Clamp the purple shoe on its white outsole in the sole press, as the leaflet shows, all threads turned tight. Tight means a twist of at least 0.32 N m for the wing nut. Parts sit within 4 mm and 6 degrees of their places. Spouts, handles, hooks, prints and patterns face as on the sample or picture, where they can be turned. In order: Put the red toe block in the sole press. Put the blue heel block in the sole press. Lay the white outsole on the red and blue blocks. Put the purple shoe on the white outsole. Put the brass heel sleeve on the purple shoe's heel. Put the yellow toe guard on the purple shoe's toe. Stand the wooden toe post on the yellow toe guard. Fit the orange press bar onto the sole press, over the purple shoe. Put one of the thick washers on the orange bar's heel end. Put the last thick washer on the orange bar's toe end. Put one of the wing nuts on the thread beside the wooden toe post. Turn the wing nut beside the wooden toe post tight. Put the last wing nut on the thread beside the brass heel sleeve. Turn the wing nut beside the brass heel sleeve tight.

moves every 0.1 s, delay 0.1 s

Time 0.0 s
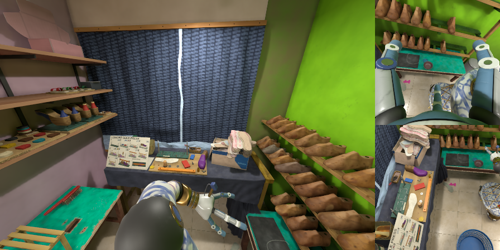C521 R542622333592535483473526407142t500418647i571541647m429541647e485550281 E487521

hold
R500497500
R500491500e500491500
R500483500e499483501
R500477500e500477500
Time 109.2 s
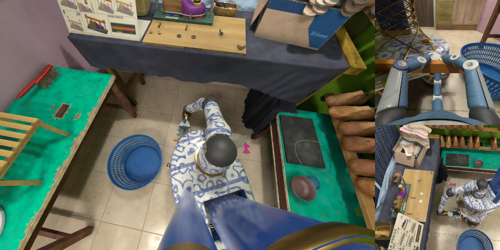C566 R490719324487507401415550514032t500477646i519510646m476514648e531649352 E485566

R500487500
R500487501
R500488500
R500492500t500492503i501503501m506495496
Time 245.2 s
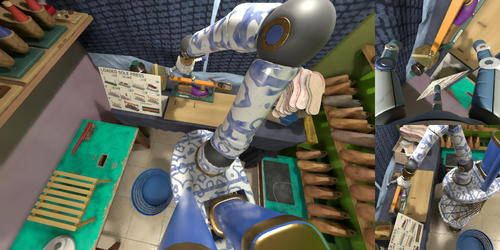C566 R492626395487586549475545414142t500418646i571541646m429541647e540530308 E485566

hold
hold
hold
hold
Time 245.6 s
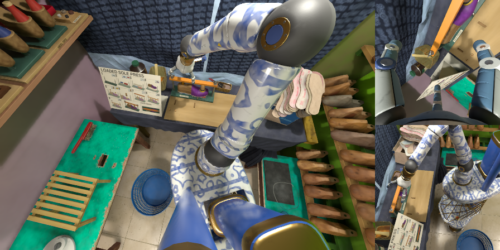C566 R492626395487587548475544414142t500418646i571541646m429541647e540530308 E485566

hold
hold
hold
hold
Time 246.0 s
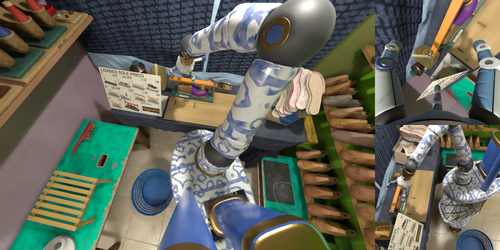C566 R492626395487587548475544414142t500418646i571541646m429541647e540530308 E485566

done
